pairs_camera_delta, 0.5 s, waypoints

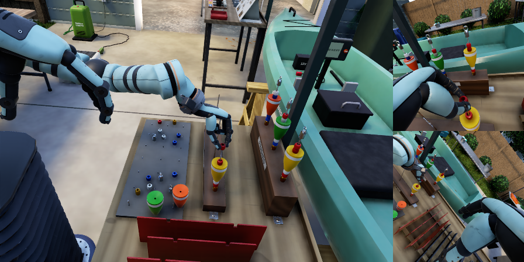R -153 -22 279, -8 77 63, 99 -3 16, 81, tips 13 -10 103, 18 89 104, 3 90 105. L 63 33 625, 18 96 22, -88 25 -40, 3, tips 13 -29 104, 13 -51 105, 6 -38 53. Base. Camera 616, 7 -77 -63

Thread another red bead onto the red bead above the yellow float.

R: position x=+0 y=+0 z=+0 | L: position x=-3 y=+29 z=+24 grip=-3 thumb thumb_x=+1 thumb_y=-10 thumb_z=-3 index index_x=+2 index_y=+10 index_z=-3 middle middle_x=+0 middle_y=+0 middle_z=+0 | base forward=+0 left=+0 turn_left=+0.0
